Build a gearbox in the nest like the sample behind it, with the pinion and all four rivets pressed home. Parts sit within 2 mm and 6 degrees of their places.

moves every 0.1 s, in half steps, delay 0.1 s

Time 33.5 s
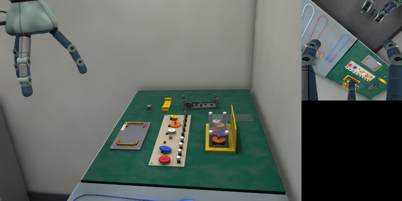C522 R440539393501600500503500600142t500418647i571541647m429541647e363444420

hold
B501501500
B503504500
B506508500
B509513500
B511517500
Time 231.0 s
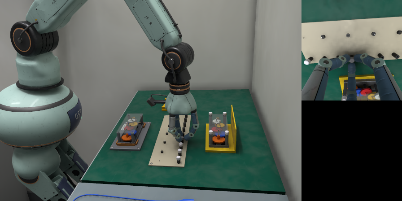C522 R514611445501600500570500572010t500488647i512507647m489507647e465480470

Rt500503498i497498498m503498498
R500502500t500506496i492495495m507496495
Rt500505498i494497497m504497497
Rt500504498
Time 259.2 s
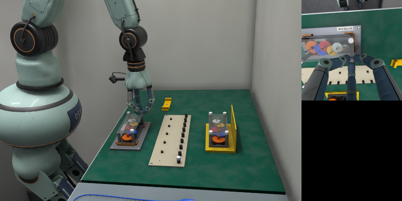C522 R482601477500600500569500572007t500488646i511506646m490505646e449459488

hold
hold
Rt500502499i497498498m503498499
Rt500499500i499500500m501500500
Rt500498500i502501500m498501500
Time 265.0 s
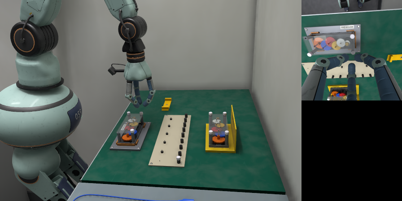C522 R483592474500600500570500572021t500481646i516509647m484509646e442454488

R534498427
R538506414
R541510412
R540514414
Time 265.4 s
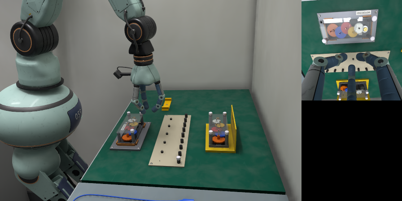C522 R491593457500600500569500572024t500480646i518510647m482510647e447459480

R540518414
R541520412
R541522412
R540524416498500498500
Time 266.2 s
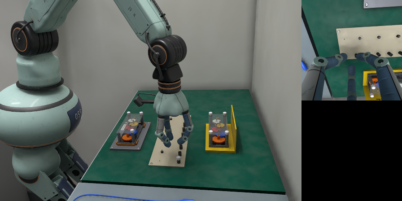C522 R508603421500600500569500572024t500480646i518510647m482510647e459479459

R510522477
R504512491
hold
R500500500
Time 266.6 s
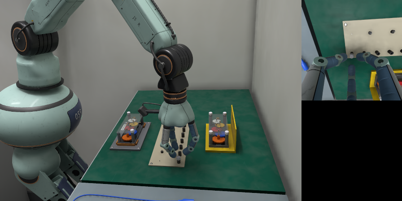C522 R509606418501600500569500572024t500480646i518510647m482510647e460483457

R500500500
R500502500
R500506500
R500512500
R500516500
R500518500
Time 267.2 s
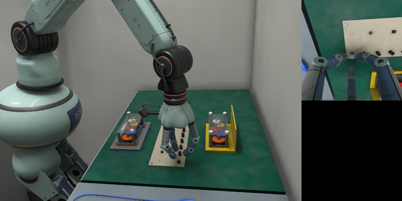C522 R509608418501600500569500572024t500480646i518510647m482510647e461484457

R500516500
R500510500
R500504500
R500502500
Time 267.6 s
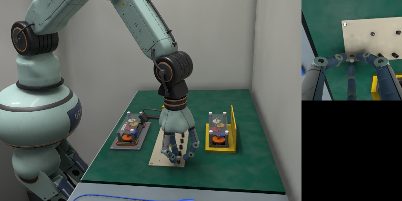C522 R509611418501600500569500572024t500480646i518510647m482510647e462485456

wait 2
Rt500504500i495497500m504498500
hold
Rt500504500i495497500m504498500
Rt500504501i495497500m504497500
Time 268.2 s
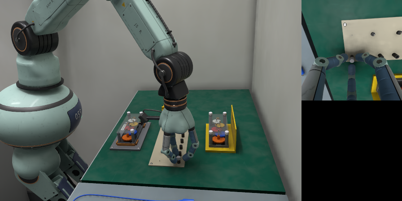C522 R509611418501600500569500572017t500483646i514508647m485509647e462486456

Rt500504500i495497500m504497500
Rt500505500i495497500m504497500
Rt500505500i499499500m505497500
Rt500502499i496498497m503499498
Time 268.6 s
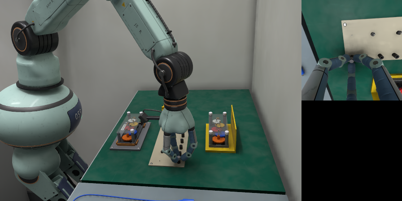C522 R509611418501600500569500572009t500487647i511506648m488506647e462485456

Rt500504497i491495495m507496496
Rt500503497i492496495m505497496
Ri493497497
hold
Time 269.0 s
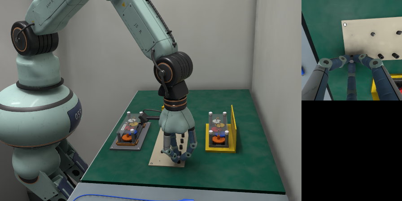C522 R509611418501600500569500572008t500488646i510505647m489506646e462486456

Ri494497497
hold
hold
R500482500
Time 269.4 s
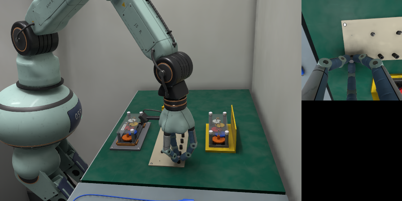C522 R509611418501600500569500572008t500488646i510505647m489506646e462486456

R495464503
R470454519
R444456537
R428462548
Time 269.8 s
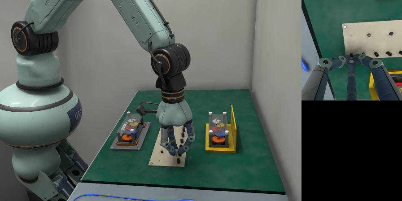C522 R505603421501600500569500572008t500488646i510505647m489506646e456476460

R421470553t500504498i493497496
R416474558t500504499i494497497
R414478557i493497497
R416484558i494497497
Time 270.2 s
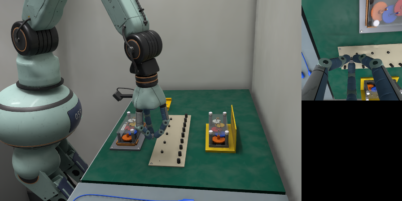C522 R487597433501600499569500572008t500488646i510505647m489506646e446463468

R416490558t500504498i493496497
R421496553t500505497i492496496m506496497
R433504545t500503498i494497497m504497498
R453512532
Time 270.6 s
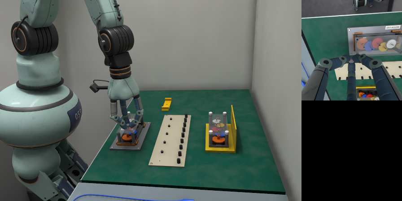C522 R470595444501600499569500572007t500488646i509505647m489506646e439455474

R472516517
R488510508
hold
hold
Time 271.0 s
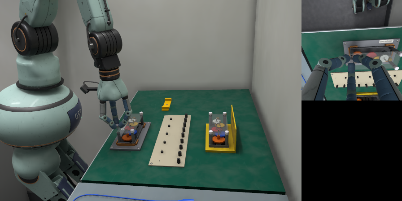C522 R464598448501600499570500572008t500487646i509505647m489506646e439455474

R500500500
hold
R500506500
R500510500
R500512500
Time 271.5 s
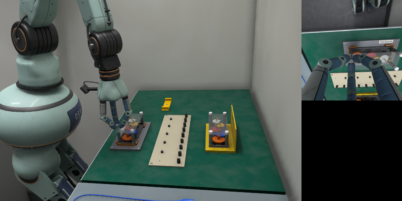C522 R464598448501600500569500572008t500487646i509505647m489506646e439456473

R500512500
R500512500
R500510500
hold
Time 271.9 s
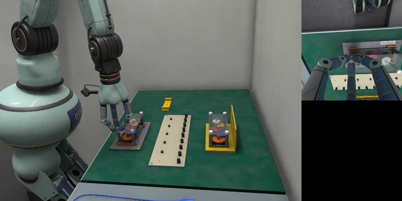C522 R464601448501600500569500572008t500487646i509505647m489506646e441458472

hold
hold
Rt500502499i498498499m502499499
Rt500500501i499500500m501500500
Rt500498500i502501500m498501500
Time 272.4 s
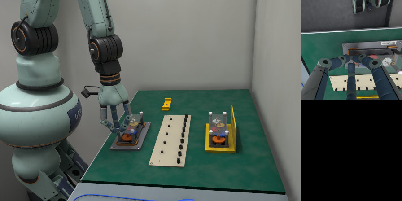C522 R464601448501600500569500572008t500487646i510505647m489506646e441458472

Rt500496500i504502500m496502500
Rt500495500i504503500m496502500
Rt500497500i504503500
Ri503502500
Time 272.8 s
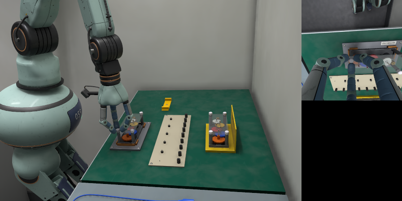C522 R464601448501600500569500572017t500483647i513507647m485508647e441458472

hold
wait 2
R500498500
R500494500
R500490500i501500500
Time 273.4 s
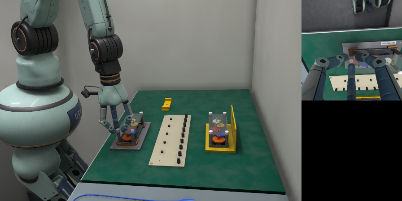C522 R464601448501600500569500572019t500482647i515509647m484508647e441457472

R500488500m500501500
R500490500
R500492500t500499500
R500494500
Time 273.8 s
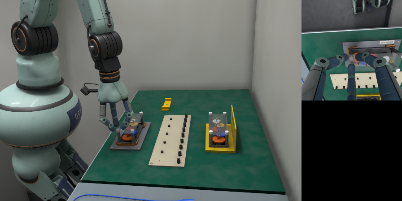C522 R464599448501600500569500572020t500482647i516509647m484509647e439456473

hold
hold
hold
Rt500505500i495497500m505497500
hold
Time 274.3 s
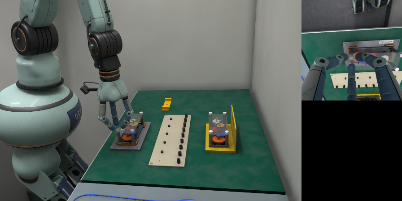C522 R464598448501600500569500572019t500482647i515509647m485509647e439456473

Rt500505500i495497500m505497500
Rt500505500i494497499m505497499
Rt500505500i495497500m505497500
Rt500505500i495497500m505497500
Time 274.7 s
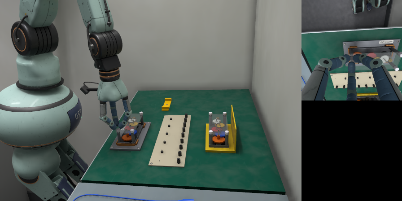C522 R464598448501600500569500572004t500489647i509505647m491505647e439456473

Rt500505500i495497500m505497500
Rt500505500
Rt500503498i495497497m505497497
Rt500505497i492496496m507496496
Rt500505497m508496496
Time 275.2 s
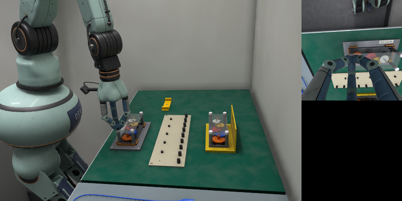C522 R464598448501600500569500572000t500492647i506503648m494503647e439456473

hold
R500504500
R500510498
R500514498
R500516498m507496496
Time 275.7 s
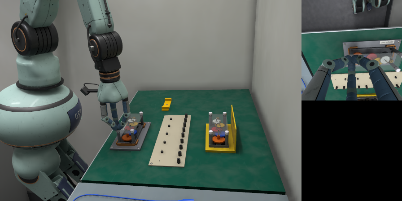C522 R464599448501600500569500572000t500492647i506503648m494503648e440457473

R500520498t500507497i491495495m509495495
R498524498t500509496i488494493m512494493
R498528498t500510495i486493492m513493492
R498534500t500511495m514493492
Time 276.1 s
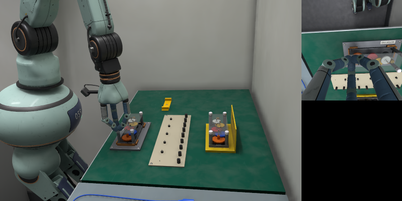C522 R465600448501600499569500572000t500493647i507503647m494503647e441457472

R498538498
Rt500510495
hold
hold
hold
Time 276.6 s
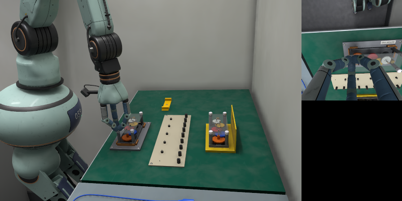C522 R465600448502600499569499572000t500493647i507503646m494503646e441457472

R498524500m513493493
R498512500t500504497i492496496m507496496
R500498498t500496499i501501499m498501499
R500484500t500492500i506504500m494504500
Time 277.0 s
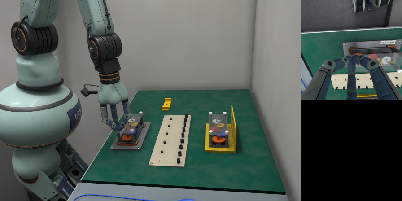C522 R464600448501600500569500572000t500493646i506504647m494504647e440457472

R500470500i507504500m494504500
R498466500
R500478500
hold
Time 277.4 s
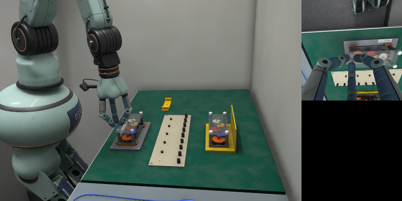C522 R464594448501600500569500572013t500486646i513507647m488507646e436453476

hold
hold
R500478500500498502500t500494500i505503500m494503500
R505456505500496502500t500482500i515509500m484509500
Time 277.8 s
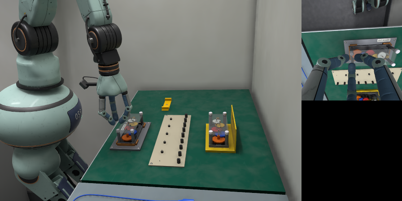C522 R464593448500600500569500572014t500485646i514508647m487508646e435452477

R523446520500496500500t500473500i523513500m476513500
R542448536500496500500i519511500
R555462545500496500500
R560474550502496500500
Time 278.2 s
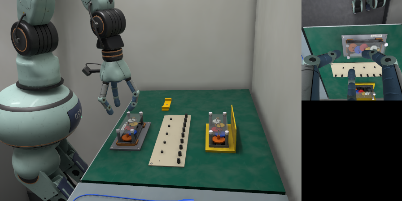C522 R471582453500600499567501574064t500459647i534520647m465520647e430448485

R550484540502496500500
R534490527
R516496513
R505500505
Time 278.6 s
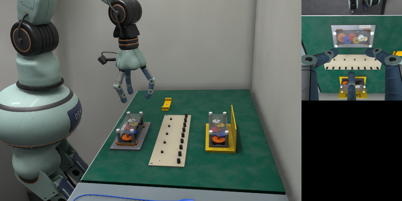C522 R480579461500600500565501576069t500457647i537521647m463521646e431449487

hold
hold
hold
hold
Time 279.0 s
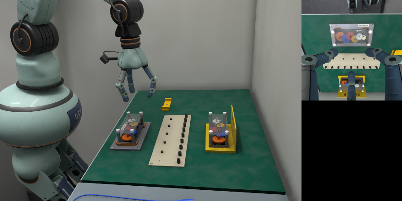C522 R481579462500600500565500576069t500457647i537521647m463521646e431449487

hold
hold
hold
hold
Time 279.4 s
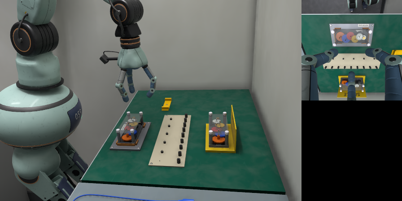C522 R481579461500600500565500576069t500457647i537521647m463521646e431449487

done
